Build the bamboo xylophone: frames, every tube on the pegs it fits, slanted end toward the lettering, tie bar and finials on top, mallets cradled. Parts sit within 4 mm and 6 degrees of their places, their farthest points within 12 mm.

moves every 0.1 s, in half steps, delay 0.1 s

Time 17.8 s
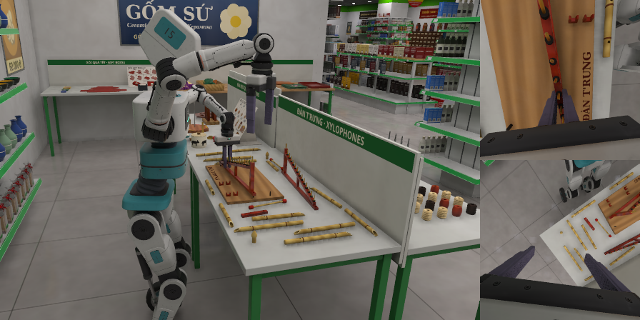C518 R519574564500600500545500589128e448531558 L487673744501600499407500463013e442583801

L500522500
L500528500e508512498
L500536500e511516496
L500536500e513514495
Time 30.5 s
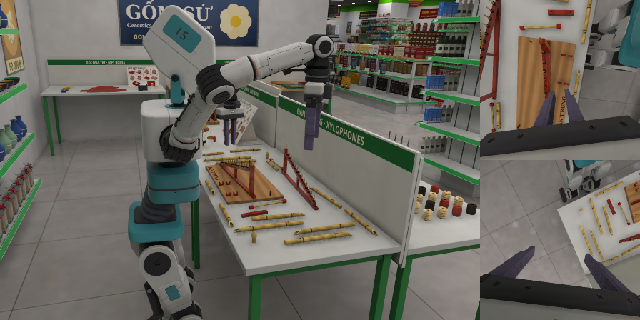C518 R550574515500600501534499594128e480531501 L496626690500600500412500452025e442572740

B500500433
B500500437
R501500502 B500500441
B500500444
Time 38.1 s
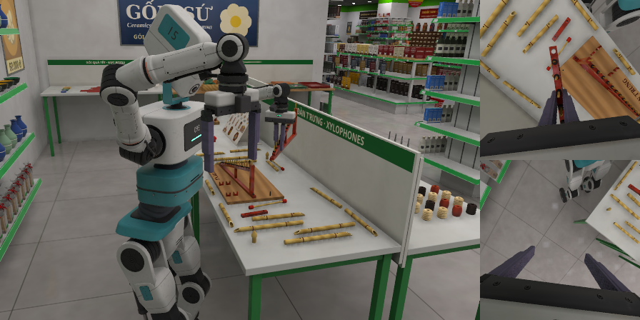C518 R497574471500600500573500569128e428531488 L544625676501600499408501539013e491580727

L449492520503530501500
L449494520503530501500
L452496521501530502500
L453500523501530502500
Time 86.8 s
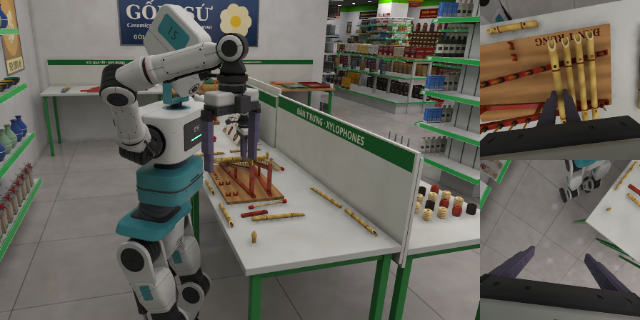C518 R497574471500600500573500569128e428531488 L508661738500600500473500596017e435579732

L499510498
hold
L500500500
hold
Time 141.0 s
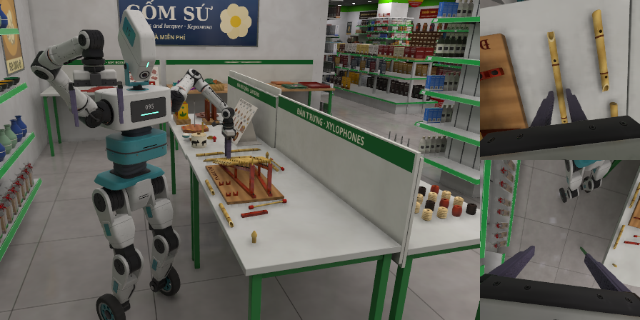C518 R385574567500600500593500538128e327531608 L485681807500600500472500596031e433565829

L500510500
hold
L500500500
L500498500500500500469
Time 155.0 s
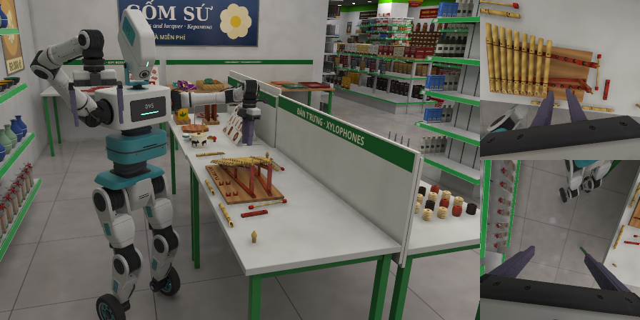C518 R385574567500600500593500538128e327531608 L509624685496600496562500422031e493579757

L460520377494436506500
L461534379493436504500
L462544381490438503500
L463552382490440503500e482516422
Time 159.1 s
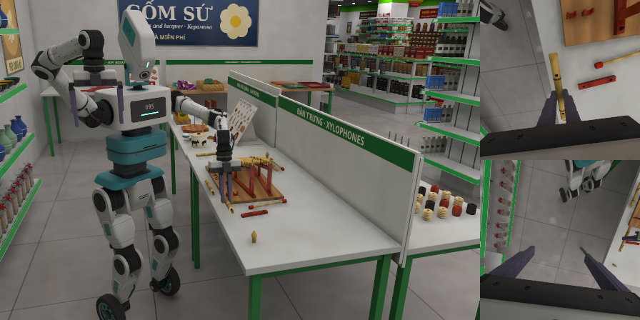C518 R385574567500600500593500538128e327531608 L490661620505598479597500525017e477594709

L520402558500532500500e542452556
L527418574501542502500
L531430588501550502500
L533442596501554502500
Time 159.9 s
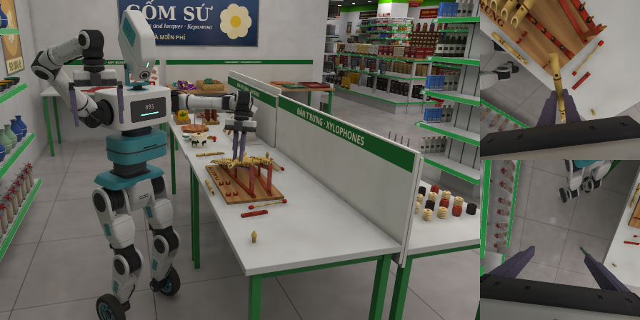C518 R385574567500600500593500538128e327531608 L503629655491598481590500457017e492583741

L540476611503560501500
L541486613503562501500
L541496610500562500500
L538520605500560500500
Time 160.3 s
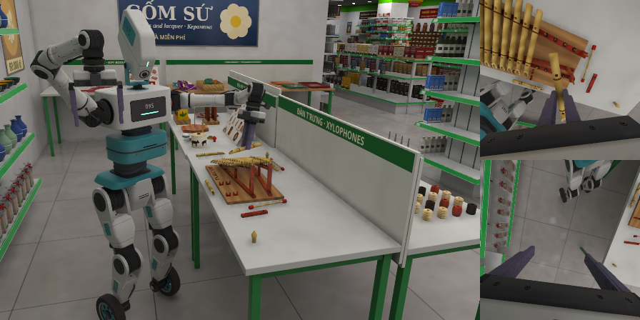C518 R385574567500600500593500538128e327530608 L512625680483598487561500421017e493583755

L535544595502554499500
L525566571502538499500
L515574542502524499500e496526533
L507562519502512499500e499516514
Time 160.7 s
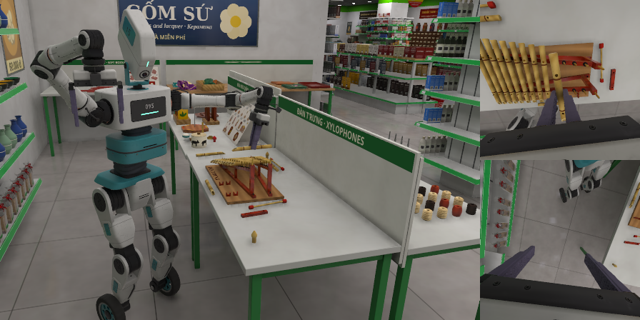C518 R385574567500600500593500538128e327531608 L518635698480598493531500405017e493588765

L503538505
L500518500
L500506500
hold
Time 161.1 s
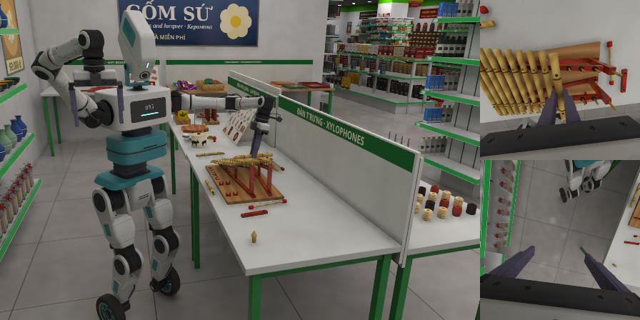C518 R385574567500600500593500538128e327531609 L519643699480598495528500404017e493590766

hold
L499512498
L499524498498502501500
L500532500
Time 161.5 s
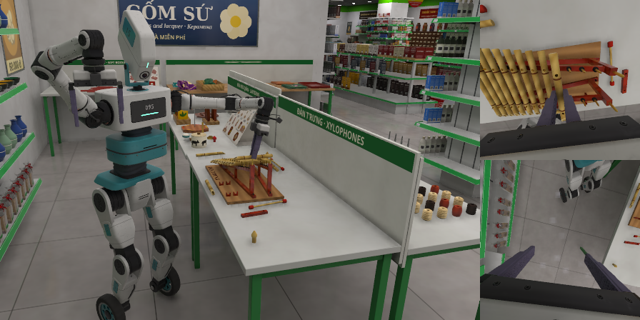C518 R385574567500600500593500538128e327531609 L519646699480598494527500404017e493591766

L503532501
L500528500
L500520500
L500512500
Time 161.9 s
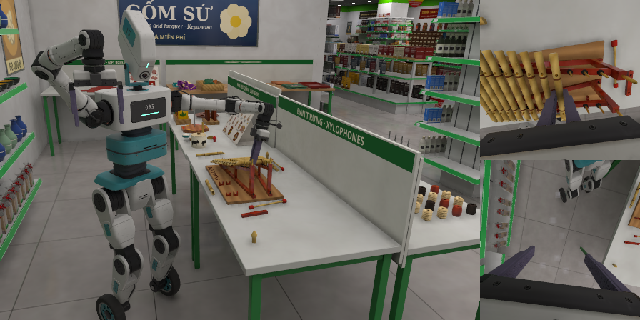C518 R385574567500600500593500538128e327531609 L519652699479598494527500404017e492594766

hold
hold
L500500500500500500510
L500500500500500500505
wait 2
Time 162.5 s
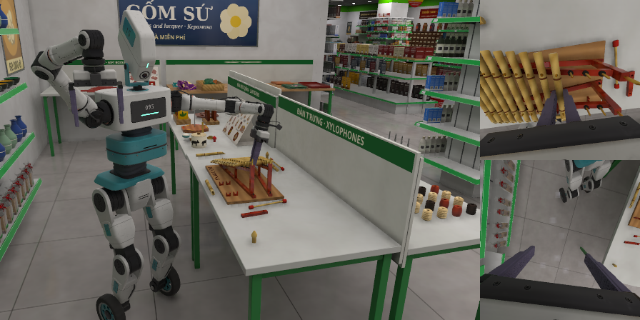C518 R385574567500600500593500538128e327531609 L519652699479598494527500404026e492594766

hold
hold
hold
hold
L500472500500498500505
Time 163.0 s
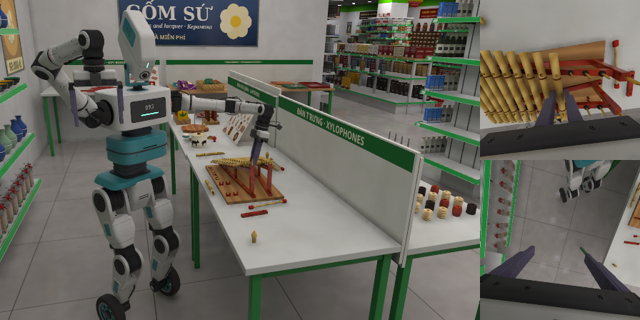C518 R385574567500600500593500538128e327531609 L519652699479598494527500404022e492594766

L499448505499496498509
L492450530501480497500
L486468559502462496500
L481490590503442494500
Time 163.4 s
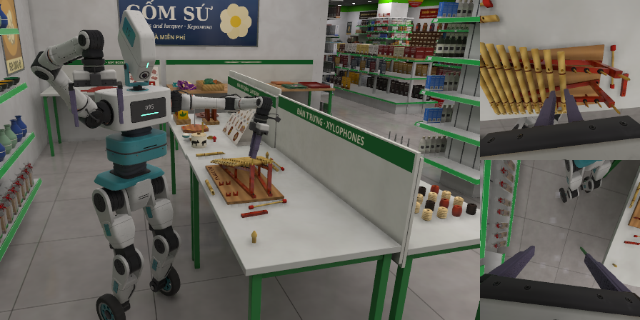C518 R385574567500600500593500538128e327531609 L517643706483598492542499409031e491591775

L472510611505426493500e451488631
L468520619508420493500
L464524621509420495500
L463526619510420497500
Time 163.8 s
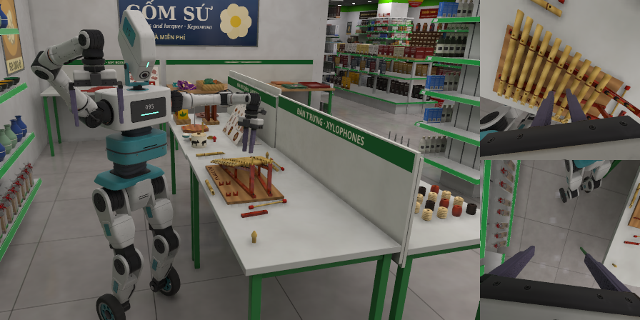C518 R385574567500600500593500538128e327531609 L511646731495599490585499447031e478588803

L460524618509420499500
L457524620510420501500
L454524620510418501500
L450526617511418503500
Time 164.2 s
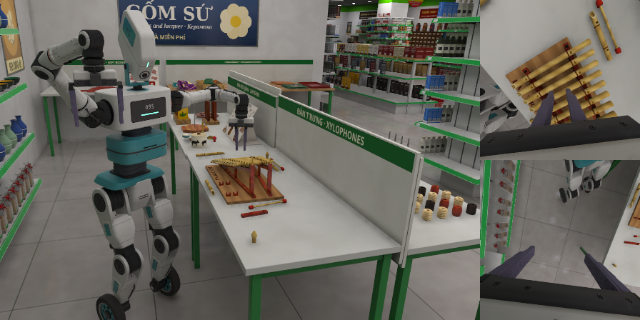C518 R385574567500600500593500538128e327531608 L502651757501600496600499506031e457583821

L446526617512420505500e408472545
L445524616510420506500e407476536
L442524615509420507500e405472528
L439524613510420508500e410472520
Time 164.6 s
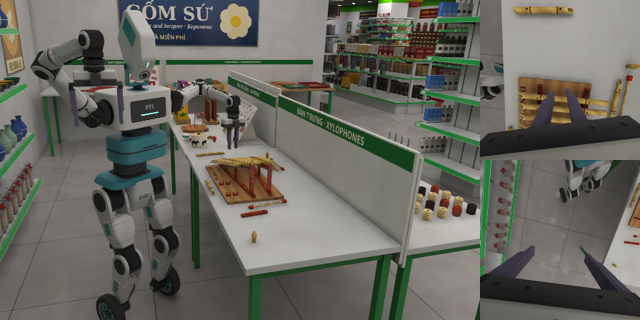C518 R385574567500600500593500538128e327531609 L490657783498600503578500563031e436576830

L435524610508420509500e417478512
L434524608506420510500e416476507
L430524606504420511500e424480501
L429524604504420511500e429484498
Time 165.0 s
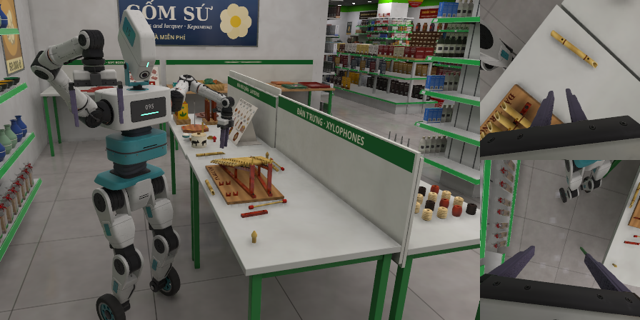C518 R385574567500600500593500538128e327531608 L475662807488599503527501596031e417571832

L429526600502422511500e437490495
L434530590501430509500e449498495
L441534577501440509500e463504496
L462534550500460507500e481508499
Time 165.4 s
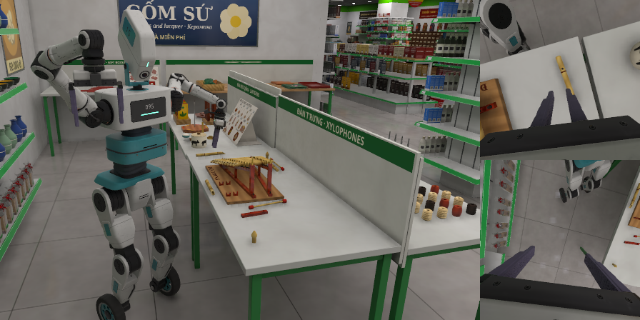C518 R385574567500600500593500538128e327531608 L461669827481598495473500596031e405571831

L482528525499480503500
L495516507
hold
L500500500
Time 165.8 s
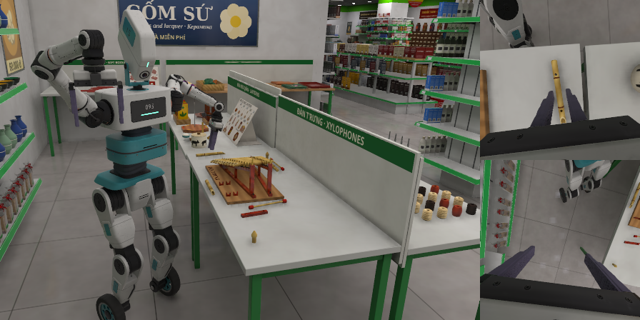C518 R385574567500600500593500538128e327531608 L458673830481598492464500593031e404572831

hold
L500502500
L502508496501498502500
L503518494
L503530494
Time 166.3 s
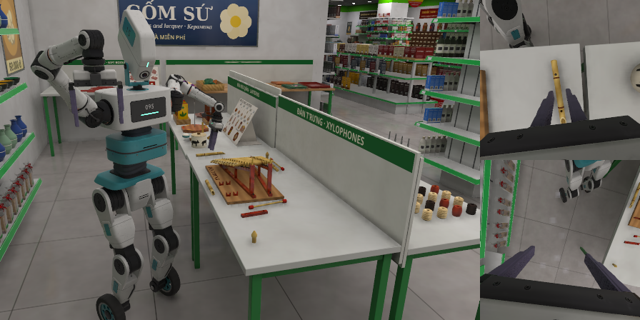C518 R385574567500600500593500538128e327531608 L458674830480598493464500593031e406573832

L502538496
L500532500
L500522500
L500510500
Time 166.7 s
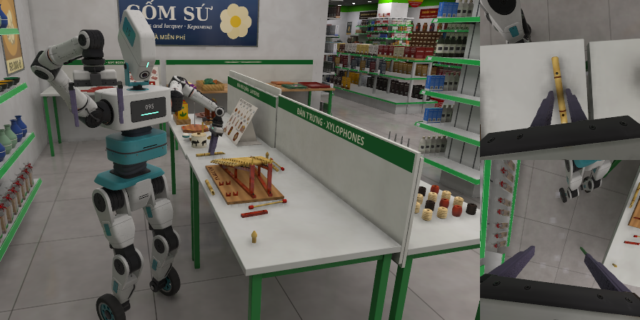C518 R385574567500600500593500538128e327531608 L459681829480598493464500593031e409575832

hold
hold
L500500500500500500469
hold
hold
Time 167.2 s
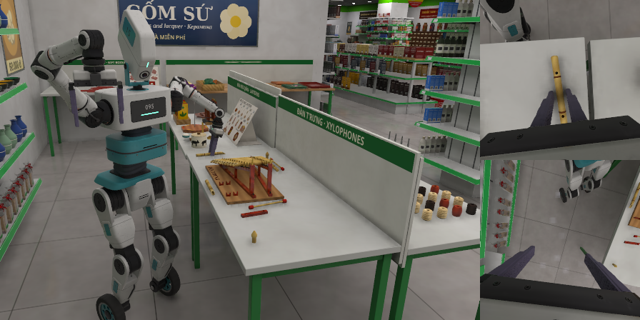C518 R385574567500600500593500538128e327531608 L459682829480598493464500593021e409575832

hold
hold
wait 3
L500484500
L504464495500502500500
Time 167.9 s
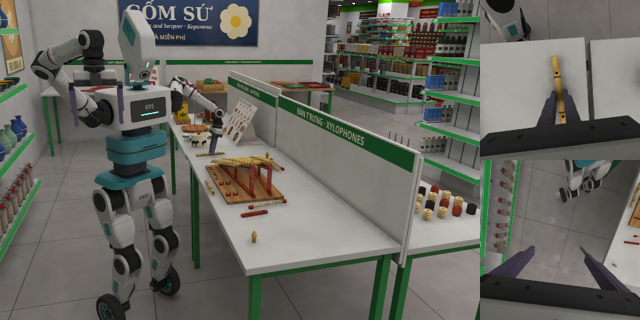C518 R385574567500600500593500538128e327531608 L459681829480598493464500593017e408575832

L516446476500518500500e496486498
L531436454500536500500
L549438429500554500500
L559448410500566500500
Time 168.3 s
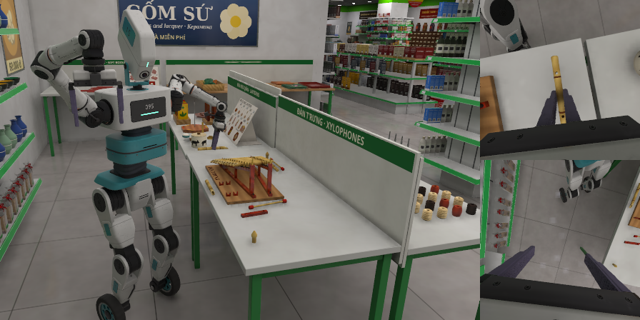C518 R385574567500600500593500538128e327531608 L465668820480598498489499599017e411571832

L562460401500572500500e583508500
L562468401498574501500e593520496
L562470401498574501500e599524491
L561470399500572500500e603524481
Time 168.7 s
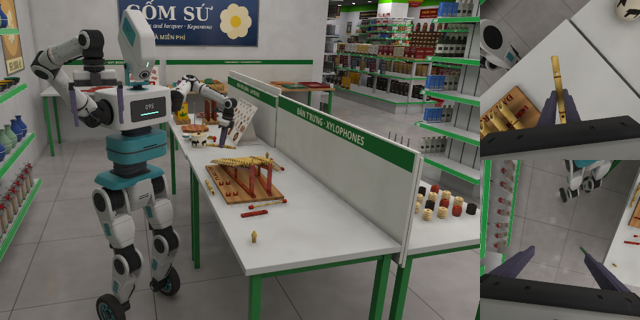C518 R385574567500600500593500538128e327531608 L479660798481598510543500590017e431574831

L559468398500572500500e603530474
L555470396498574501500
L557470395497574499500
L556470393499572498500
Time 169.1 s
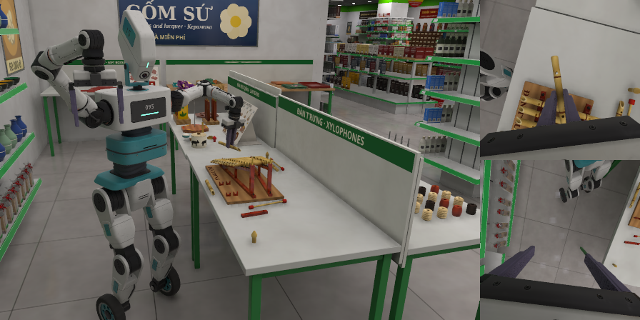C518 R385574567500600500593500538128e327531609 L491653775489598518585500553017e454581823

L553470392500572500500
L550470392500574500500
L549470390499574498500
L548468388499574498500e574518413
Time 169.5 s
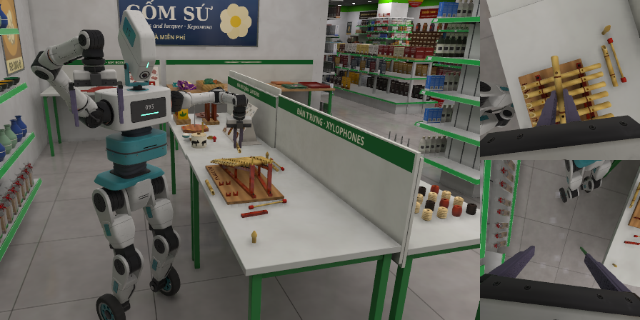C518 R385574567500600500593500538128e327531609 L503646751500598521600500499017e475589806

L546470385499574498500e565510409
L543470384499572498500e557500404
L541470383500574500500e547482410
L540468382499574498500e538470411
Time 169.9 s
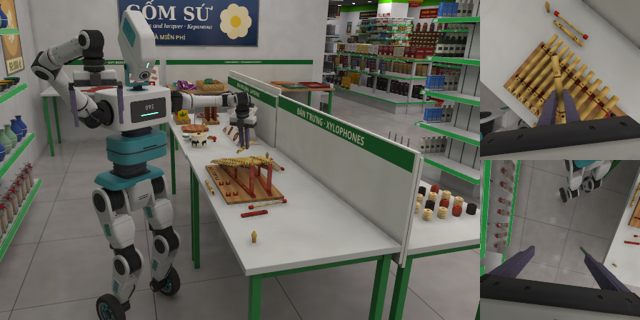C518 R385574567500600500593500538128e328531609 L512639725511598518584501446017e488589785

L537472381499574498500e527476412
L533482383497574499500e521484413
L529500391497568499500e515496426
L525518404497558499500e507502438
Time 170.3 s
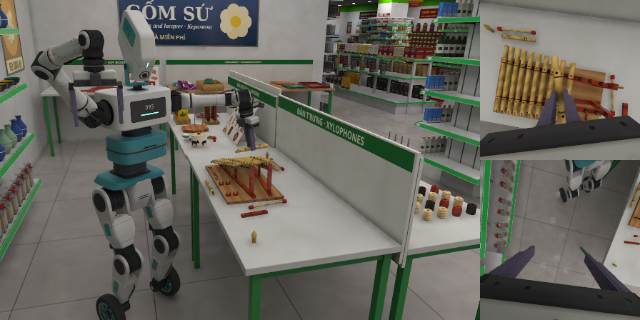C518 R385574567500600500593500538128e327531609 L519635700518598510544501410017e493585766

L516530440497536499500
L508532474497516499500
L501522495
L500510500
